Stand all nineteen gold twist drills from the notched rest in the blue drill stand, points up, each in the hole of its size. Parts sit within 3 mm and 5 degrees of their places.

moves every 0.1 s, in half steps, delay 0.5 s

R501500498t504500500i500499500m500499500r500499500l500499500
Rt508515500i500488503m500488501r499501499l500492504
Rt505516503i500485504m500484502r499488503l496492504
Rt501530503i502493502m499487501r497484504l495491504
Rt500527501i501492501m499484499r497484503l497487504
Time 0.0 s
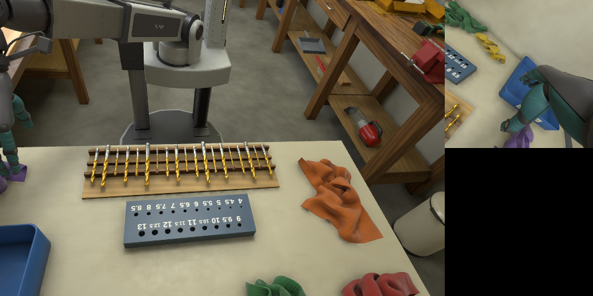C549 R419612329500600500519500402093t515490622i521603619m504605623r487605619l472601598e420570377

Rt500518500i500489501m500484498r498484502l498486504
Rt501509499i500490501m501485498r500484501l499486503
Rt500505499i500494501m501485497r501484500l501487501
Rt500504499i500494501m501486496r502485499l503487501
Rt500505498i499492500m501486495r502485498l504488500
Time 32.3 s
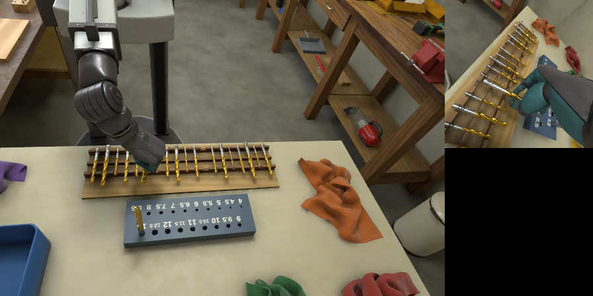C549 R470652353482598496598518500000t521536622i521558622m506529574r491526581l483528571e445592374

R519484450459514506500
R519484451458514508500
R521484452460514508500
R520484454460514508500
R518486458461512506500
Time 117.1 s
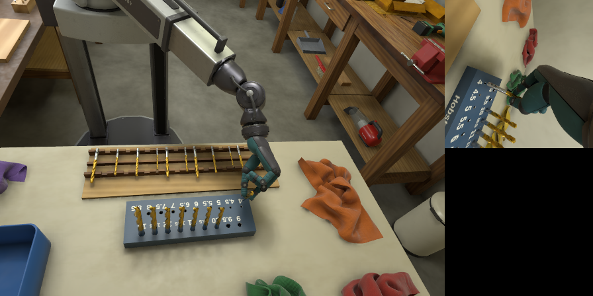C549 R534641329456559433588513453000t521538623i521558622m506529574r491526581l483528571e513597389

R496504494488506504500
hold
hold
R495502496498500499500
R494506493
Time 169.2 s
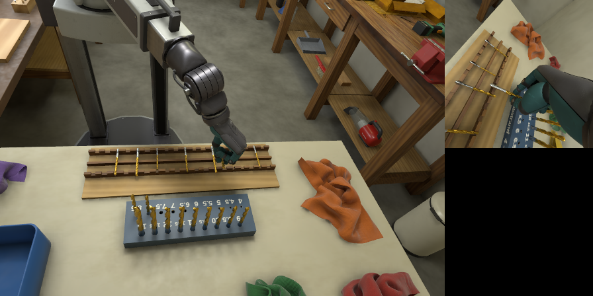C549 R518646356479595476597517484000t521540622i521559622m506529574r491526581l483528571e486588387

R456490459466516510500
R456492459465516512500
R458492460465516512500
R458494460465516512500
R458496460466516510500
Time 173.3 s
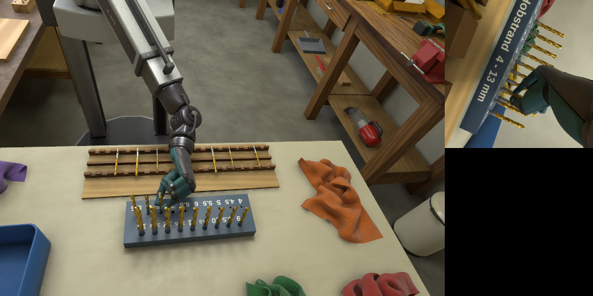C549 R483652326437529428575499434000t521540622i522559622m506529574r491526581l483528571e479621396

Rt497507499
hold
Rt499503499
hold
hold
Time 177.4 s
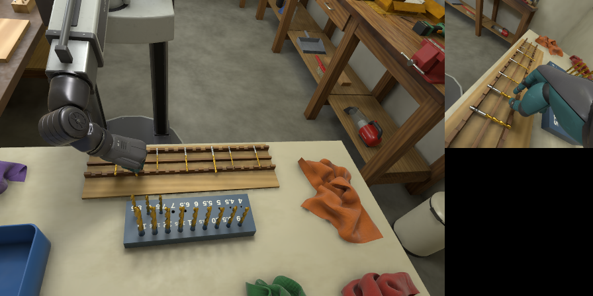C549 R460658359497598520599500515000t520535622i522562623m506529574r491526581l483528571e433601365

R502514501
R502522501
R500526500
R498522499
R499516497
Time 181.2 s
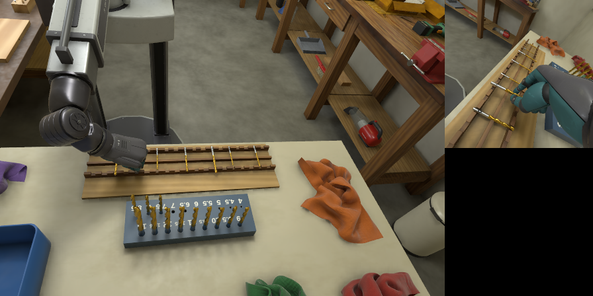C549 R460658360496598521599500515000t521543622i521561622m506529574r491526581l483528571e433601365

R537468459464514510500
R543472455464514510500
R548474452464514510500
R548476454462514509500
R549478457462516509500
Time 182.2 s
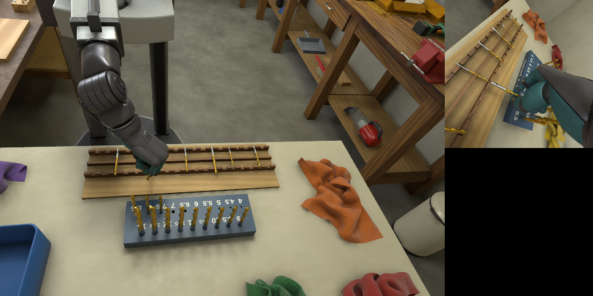C549 R474647344482596477598516493000t521543622i521561622m506529574r491526581l483528571e447588376

R540488481462514509500
R536488484462514509500
R529490486464514510500
R525494486464514510500
R518496486462514511500
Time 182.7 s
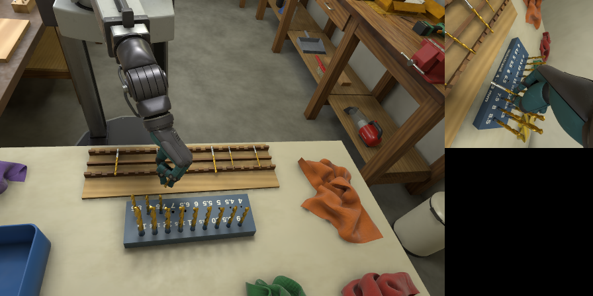C549 R486642335469582452594520474000t521543622i521561622m506529574r491526581l483528571e462588384

R512498485462514511500
R503502486464514510500
R495506490464514510500
R493506495469512507500
R492504499476508506500
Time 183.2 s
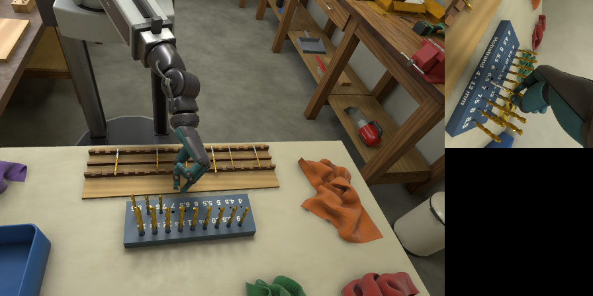C549 R493638330455559433588516456000t521544622i521561622m506529574r491526581l483528571e475593392

R494502500488504504500
hold
hold
R493506497496500500500
R488512498489500500500
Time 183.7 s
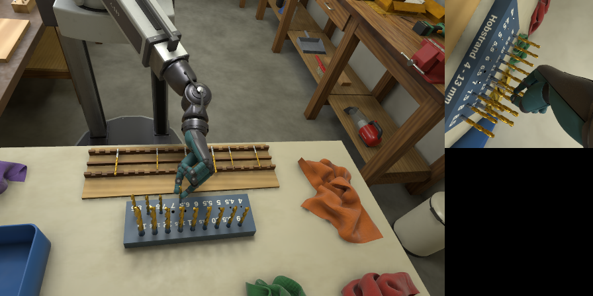C549 R494638328444535425582509443000t521544622i521561622m506529574r491526581l483528571e483605397

R484522498485500501500
R484528498485500501500
R490530498489500500500
R494528498
R497520497
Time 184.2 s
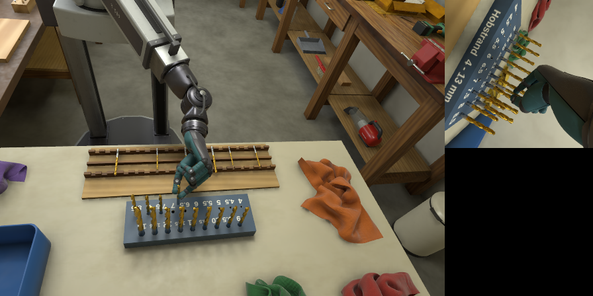C549 R492639328442529424581505441000t521544622i521561622m506529574r491526581l483528571e483609398

R497512497500502500500
hold
R498502499
hold
hold
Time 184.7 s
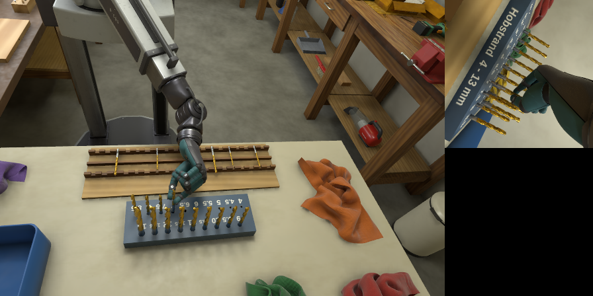C549 R490645328442521421581500441000t521544622i521561622m506529574r491526581l483528571e482619399

R499506497
R498514499499500502500
R498520499
R500522500
R499518497
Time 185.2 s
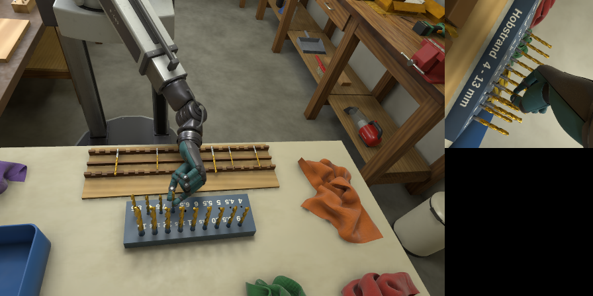C549 R490647328442521422580500440000t521544622i521561622m506529574r491526581l483528571e482620399

R499510497
R499504497
R498502499
hold
hold
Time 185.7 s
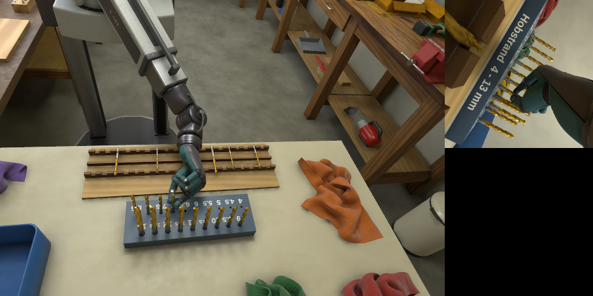C549 R490651328441520421580501440000t521544622i521561623m506529574r491526581l483528571e482623399

Rt501496500i499500500
Rt502494500i499501500
Rt503493500
Rt502497500
Rt500501500i501499500
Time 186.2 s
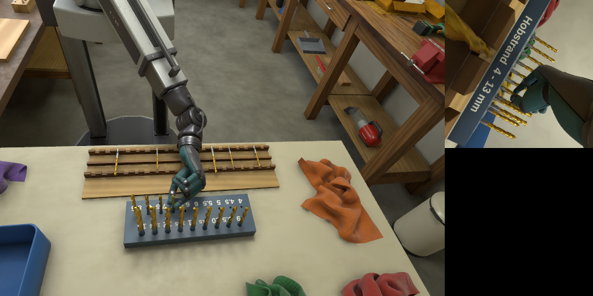C549 R490652328441520422580501440000t521544622i521561623m506529574r491526581l483528571e482625399

Rt499503500
Rt498503500
Rt499502500i500499500
Ri499498500
hold
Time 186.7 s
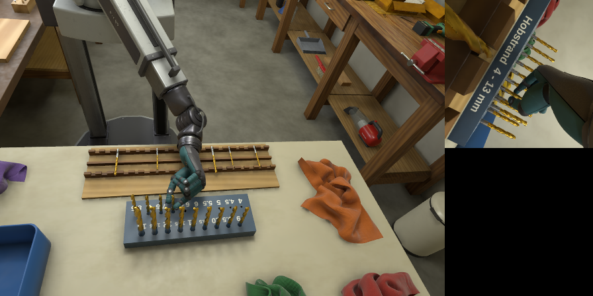C549 R490652328441520422580501440000t523537622i520562623m506529574r491526581l483528571e482625399

Ri499498499
hold
Ri501498500
R504498501i501494499
R508496507503500499500
R514488514510496497500i500491498
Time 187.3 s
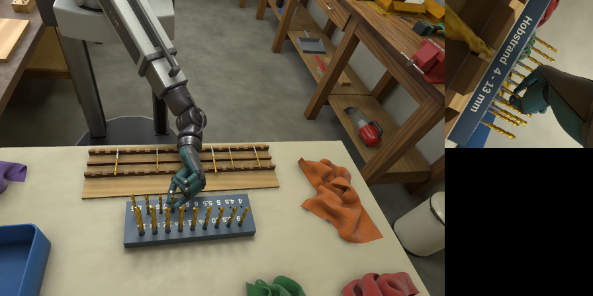C549 R490652328441520422580501440000t522541622i521561623m506529574r491526581l483528571e482625399

R520482521519492495500i500494499
R523482524528490494500t499499501i500502501
R524484526535488492500t499498501i500507502
R526488527538486491500t498498500
R525490529538486489500t499498500
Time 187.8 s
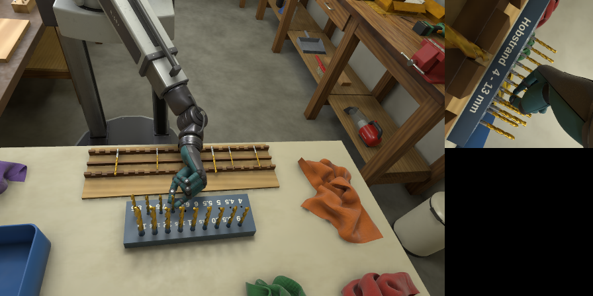C549 R491651329441521422580501440000t522540622i521558622m506529574r491526581l483528571e483624400

R523492528538486489500t499498500
R523494528538486489500i500501500
R523496528538486489500
R522498528538486491500
R522500528538486491500
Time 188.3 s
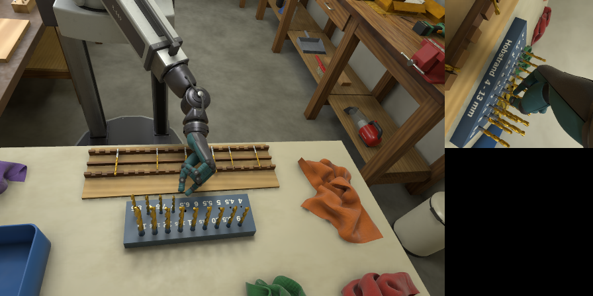C549 R496648335449540424585509448000t521539623i521559622m506529574r491526581l483528571e483610402

R521500529538486489500
R520502531540488490500
R518504531540488490500
R518508531538486491500
R518508531538486489500
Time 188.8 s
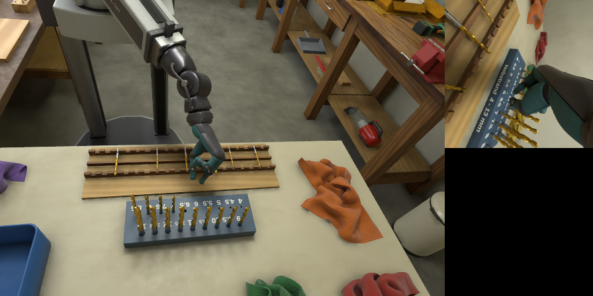C549 R504648344464570439592517465000t520537622i521561623m506529574r491526581l483528571e481597400

R516510532540486490500
R513512533540486492500
R511514532540486492500
R509518531540486492500
R506524530542486491500
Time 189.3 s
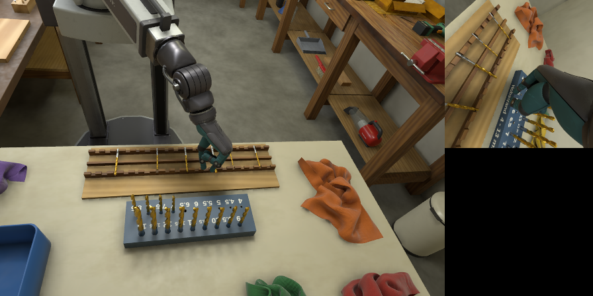C549 R510648352475588459596518480000t520537622i521561623m506529574r491526581l483528571e480591393

R503528527542486491500
R500528517540488492500
R498528510537488493500
R495522502533488493500
R496514499526492495500
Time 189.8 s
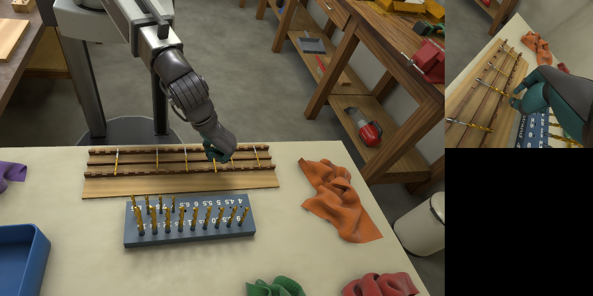C549 R515651362487598488599513498000t520537622i521561623m506529574r491526581l483528571e480592384

R497508497516496498500
hold
hold
hold
R498506495
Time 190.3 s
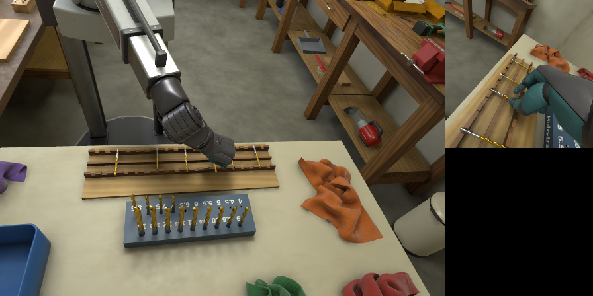C549 R516658369494597522599502514000t520537622i521561623m506529574r491526581l483528571e480602371

R498512495
R498518495
R497522497498500499500
R497518497
R499512497
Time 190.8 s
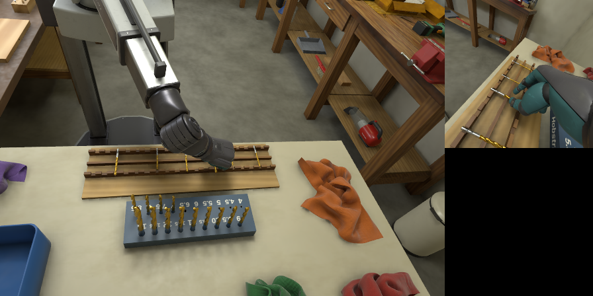C549 R516659369495596529599500516000t520537622i521561623m506529574r491526581l483528571e480604367

R499506497
hold
hold
hold
R498498499
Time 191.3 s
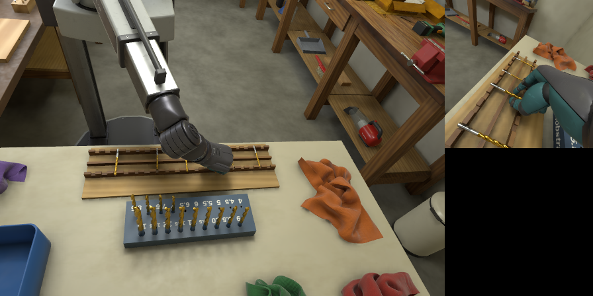C549 R516664368495596528599500516000t520537622i521561623m506529574r491526581l483528571e480608367

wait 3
Rt500504499i500493498
hold
hold
Rt500505499
Rt500507499
Rt500509498i499497500
Rt501510497
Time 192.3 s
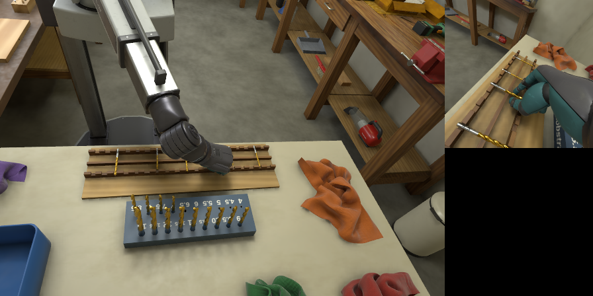C549 R516664368495596528599500516000t520537622i521561622m506529574r491526581l483528571e480609367

Rt502508497i499497500
Rt502505498i499495499
hold
hold
hold
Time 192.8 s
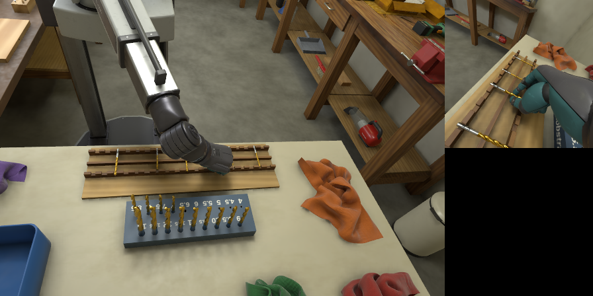C549 R516664368495596528599500516000t520541623i522558622m506529574r491526581l483528571e480609367

R497498497
R497496497
R498492499
R498486499
R498478499
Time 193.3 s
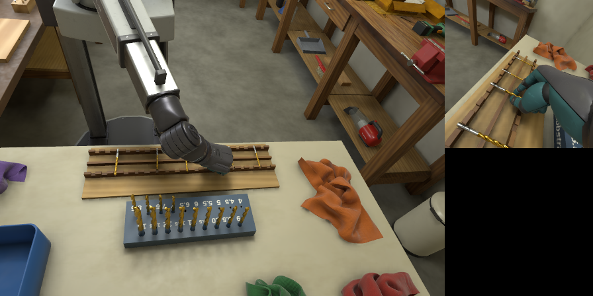C549 R516664368495596528599500516000t520541622i520559622m506529574r491526581l483528571e480608367

R498474499
R498472499
R498482499
hold
hold
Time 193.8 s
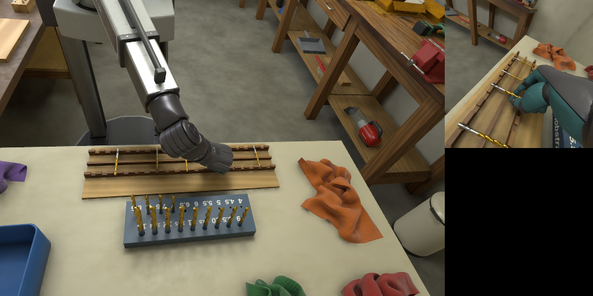C549 R516663368495596528599500516000t520541622i520559622m506529574r491526581l483528571e480607367

R500494496490504503500
R498488493481508505500
R499482485471510508500
R499478474466512510500
R498478467463514512500
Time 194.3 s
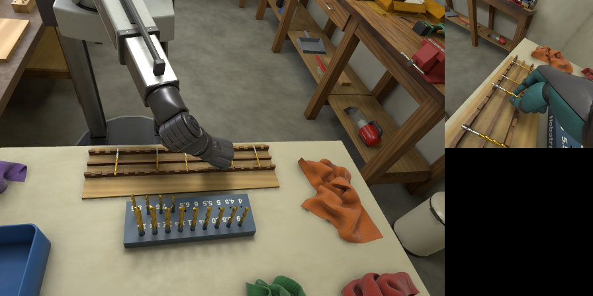C549 R516658368495596528599500516000t521541622i520559622m506529574r491526581l483528571e479603367

R497478464462514511500
R493480463462514511500
R493480463463514512500
R490480464463514512500
R488480463462512511500
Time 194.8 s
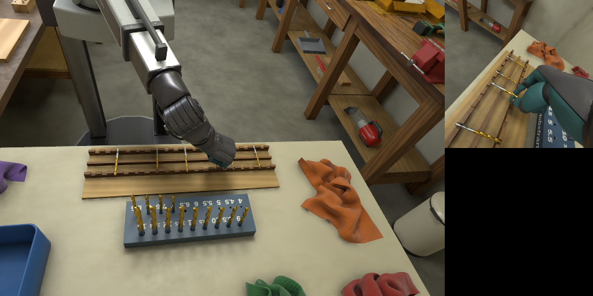C549 R516655365491599510599508508000t521541622i520559622m506529574r491526581l483528571e480597374

R488482465462512511500
R487484467463514512500
R484484468463514512500
R483482468462514511500
R483482468462514511500
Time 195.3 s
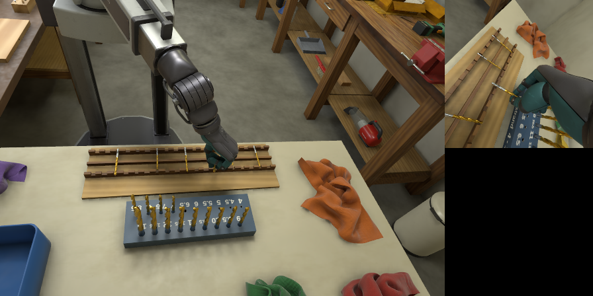C549 R514649354480596479598519491000t521541622i520559622m506529574r491526581l483528571e483590383

R483482468461514513500
R480484469463514513500
R478484468463514512500
R478488468463514512500
R478490468461514513500
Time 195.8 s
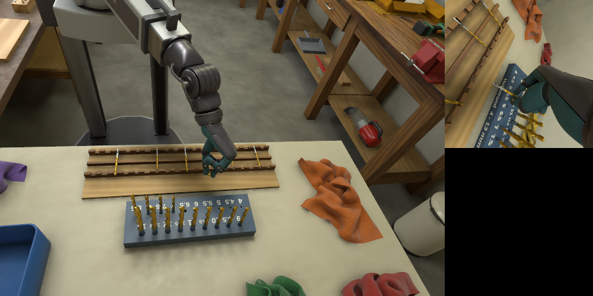C549 R510644345467582453594522473000t521541622i520559622m506529574r491526581l483528571e485589392

R482496474461514513500
R485500479463512512500
R489504483469510509500
R495506490476508508500
hold
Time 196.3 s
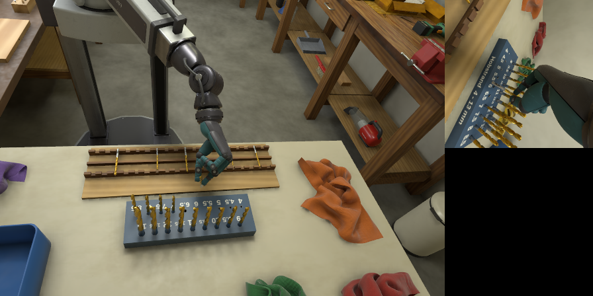C549 R505639336453559434587519455000t521541622i520559622m506529574r491526581l483528571e488594397

R499502497496502500500
hold
hold
R492504493
R487510489499500502500
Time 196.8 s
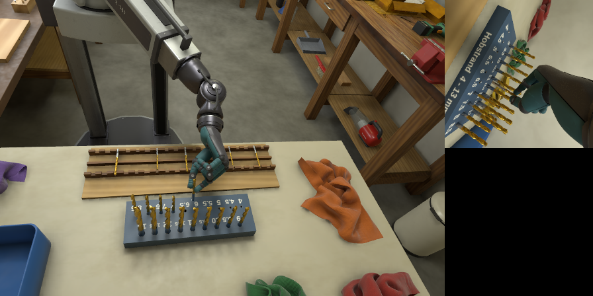C549 R502638331442535426581512443000t521541622i520559622m506529574r491526581l483528571e492605400

R482518486
R482526486499500502500
R487530489
R492530493
R497522497
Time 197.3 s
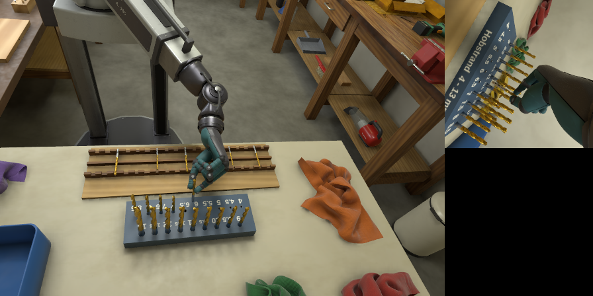C549 R501638331441531426580510441000t521541622i520559622m506529574r491526581l483528571e492607400

R498514499
R498508499
hold
hold
hold
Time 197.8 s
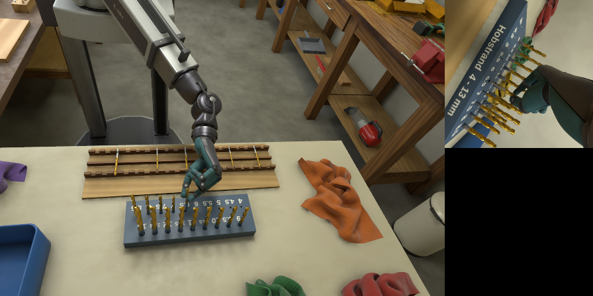C549 R498644328441530425580511441000t521541622i520559622m506529574r491526581l483528571e490612397

R499506497501500498500
R497514497
R496520499499500497500
R498520499
R498516499
R499512497
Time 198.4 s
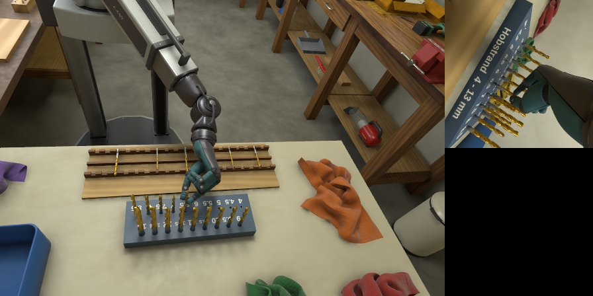C549 R498646328441530425580511441000t521541622i520559622m506529574r491526581l483528571e490614397

hold
hold
R498500499
hold
Rt500497500i500503501
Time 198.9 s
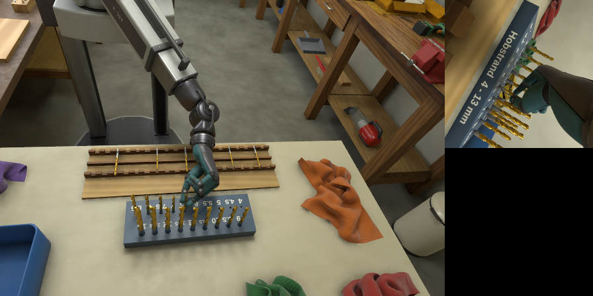C549 R498651329441530425580509441000t521541622i520559622m506529574r491526581l483528571e489618397

Rt501494500i500504501
Rt501493500i500504501
Rt500496500
Rt499500500i500499500
Rt498502500
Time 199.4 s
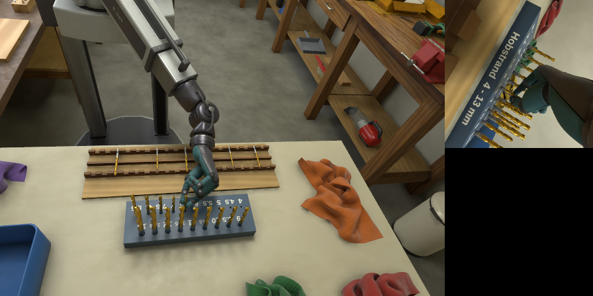C549 R498652329441530425580509441000t521541622i520559622m506529574r491526581l483528571e489619397

hold
hold
Ri501500500
hold
hold
